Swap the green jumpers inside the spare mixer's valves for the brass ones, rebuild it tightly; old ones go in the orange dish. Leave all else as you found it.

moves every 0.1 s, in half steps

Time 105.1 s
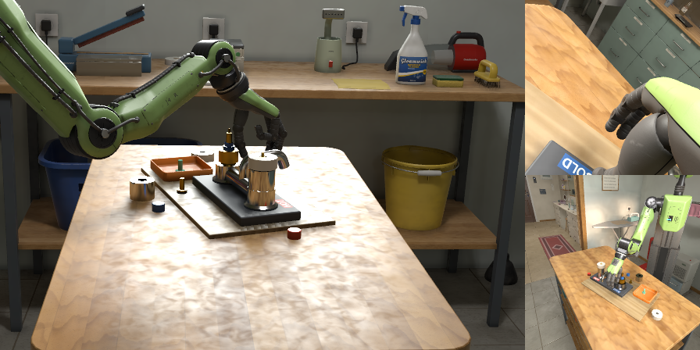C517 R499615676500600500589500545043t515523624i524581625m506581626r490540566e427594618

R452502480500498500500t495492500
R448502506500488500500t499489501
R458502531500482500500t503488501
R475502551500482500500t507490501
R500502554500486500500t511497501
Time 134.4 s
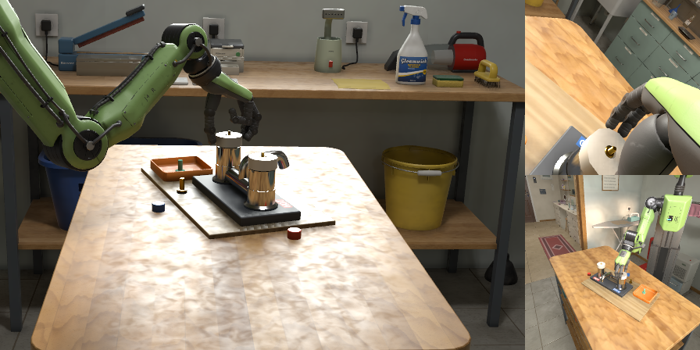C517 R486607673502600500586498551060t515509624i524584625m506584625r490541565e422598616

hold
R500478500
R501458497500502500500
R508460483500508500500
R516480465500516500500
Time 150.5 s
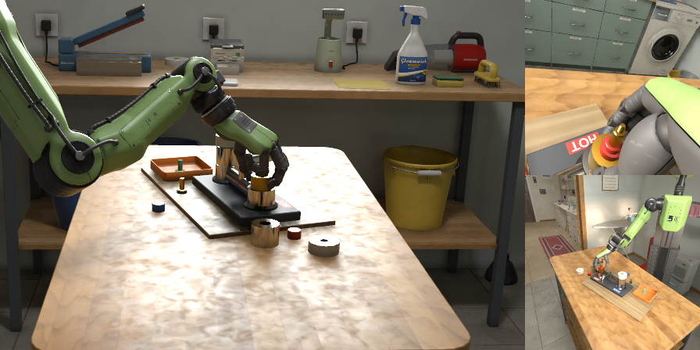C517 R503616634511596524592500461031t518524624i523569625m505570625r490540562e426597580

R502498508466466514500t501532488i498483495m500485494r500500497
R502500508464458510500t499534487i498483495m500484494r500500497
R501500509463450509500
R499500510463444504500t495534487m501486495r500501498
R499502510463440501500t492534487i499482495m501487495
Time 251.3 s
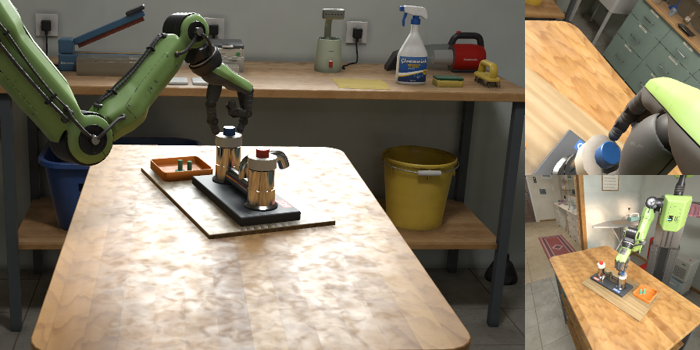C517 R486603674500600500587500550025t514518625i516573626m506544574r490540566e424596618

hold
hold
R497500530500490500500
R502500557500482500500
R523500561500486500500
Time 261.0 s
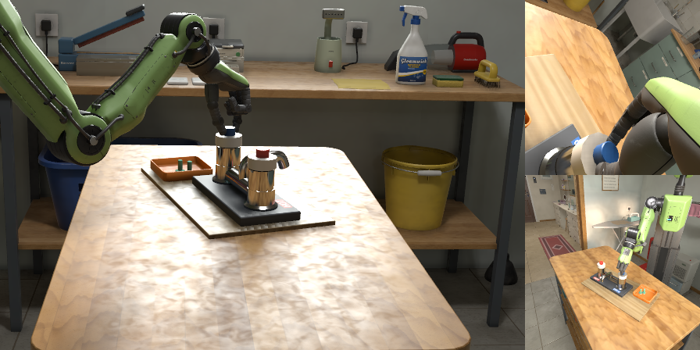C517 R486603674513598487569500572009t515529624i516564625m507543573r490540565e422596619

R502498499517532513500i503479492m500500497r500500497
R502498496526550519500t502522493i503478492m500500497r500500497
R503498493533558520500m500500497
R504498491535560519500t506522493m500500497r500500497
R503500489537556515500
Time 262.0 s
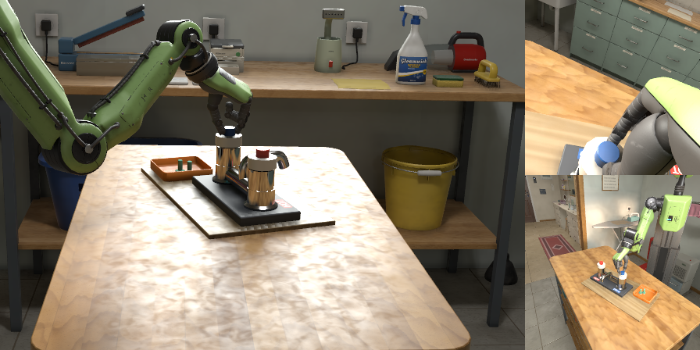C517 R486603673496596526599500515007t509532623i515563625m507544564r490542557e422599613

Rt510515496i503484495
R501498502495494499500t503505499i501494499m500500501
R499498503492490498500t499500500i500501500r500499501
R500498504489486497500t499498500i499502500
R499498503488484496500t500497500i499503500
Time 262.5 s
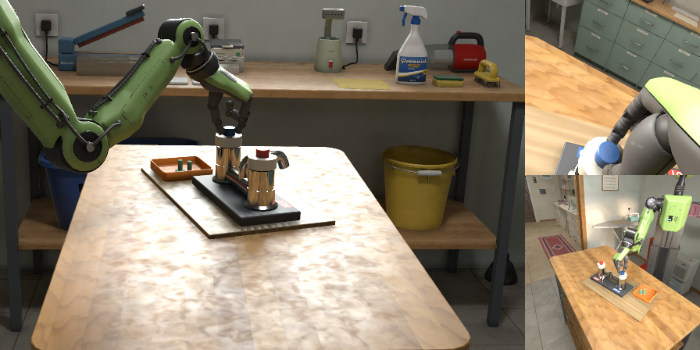C517 R486603673495598521598500521010t508530623i515566626m507544565r490542557e423598614

R499498503486482497500t501496500i500503500
R499498503486482497500t504492500i500506499m500499503r500499504
R499492503486482497500t505494501m500498504r500499506
R499484503485480495500t505496501i500504500m499500506r500499506
R499476503484474493500m499501506r500500505
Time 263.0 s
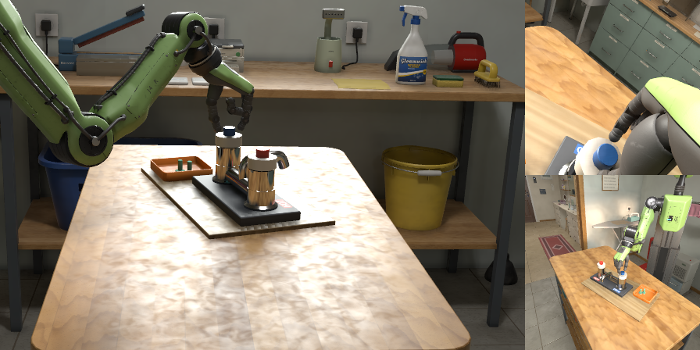C517 R486601673496600508593500537020t513522624i515572625m507542569r490540563e424596617

R499474503483472492500t502499500
R499482503489480493500
Rm500500502
Ri500499500
hold
R499498498t501495501i500504500
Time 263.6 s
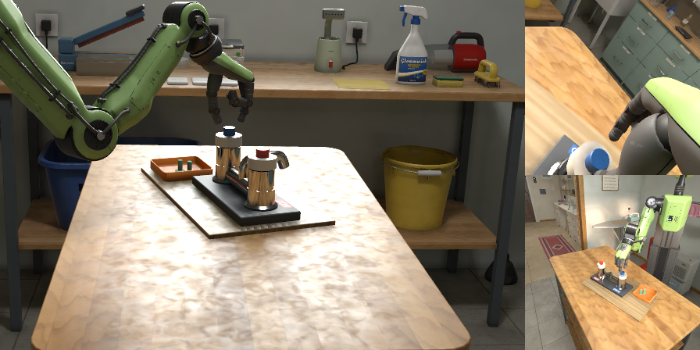C517 R486597673500600500587500550022t515521624i515573626m506543574r490540566e426594619

R495492491500504500500t501487501i500513500
R490484480501506502500t500484500i500516500
R487476471500508500500
R484472465500508500500
R484472465498510501500
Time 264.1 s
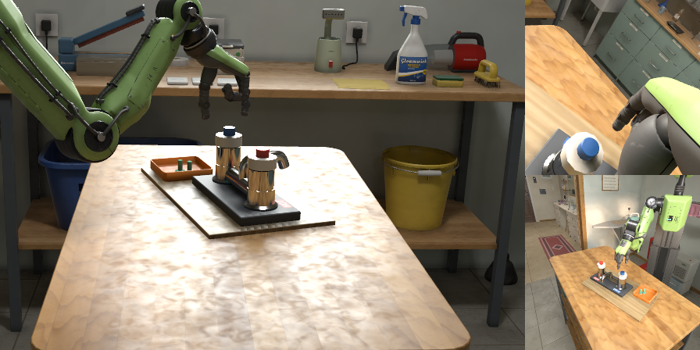C517 R484593668500600500589499545046t515505624i515589626m506543574r490540566e427594617

R485472467498510501500
R488476472500508500500
R489482478500506500500
R493490488
hold
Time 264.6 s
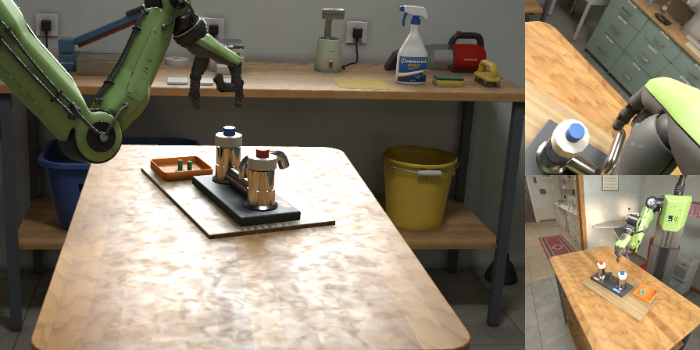C517 R481587662500600500592500539047t515504624i515589626m506543574r490540566e428594614

hold
hold
hold
hold
hold
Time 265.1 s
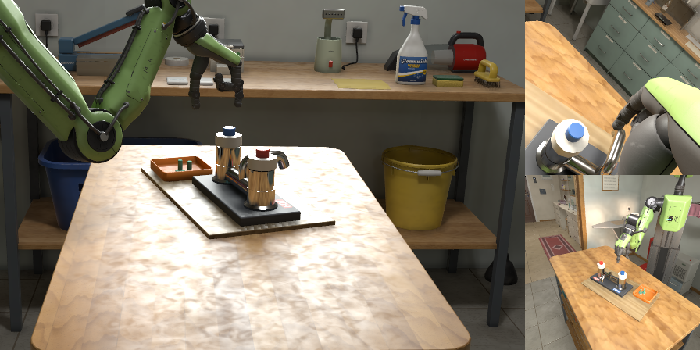C517 R481587662500600500592500539047t515504624i515589626m506543574r490540566e428594614

hold
hold
hold
hold
hold
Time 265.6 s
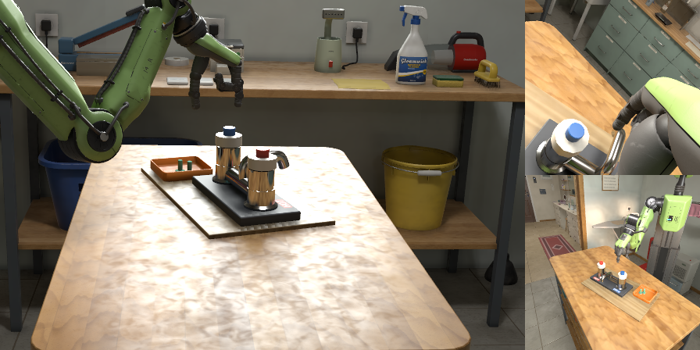C517 R481587662500600500592500539047t515504624i515589626m506543574r490540566e428594614

done
